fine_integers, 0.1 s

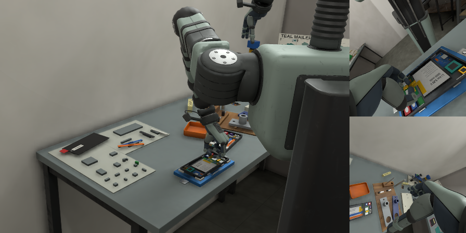R 562 11 402, 0 0 -100, 100 0 0, 81, tips 13 -10 103, 18 89 104, 3 90 105, -11 90 102. L 384 135 31, -7 17 -98, 65 76 8, 2, tips 15 -27 91, 15 -47 92, 5 -37 56, -8 -35 50. Base. Camera -673 388 618, 92 -10 -38, -9 -99 5
56187,1086,40240,22210,22218,-37,8060,1251,-1035,10329,1776,8898,10428,330,8962,10528,-1056,8989,10218,38396,13491,3064,-10333,-28302,-1997,230,1465,-2687,9079,1549,-4666,9163,547,-3689,5556,-806,-3505,4976,0,0,0

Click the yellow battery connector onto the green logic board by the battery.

56201,1145,40238,22215,22223,-45,8060,1251,-1032,10330,1776,8896,10428,329,8961,10529,-1056,8988,10219,38398,13619,2853,-10351,-28335,-1981,0,1450,-3084,8927,1551,-4310,9029,542,-3690,5547,-804,-3508,4967,-6,-2,-1
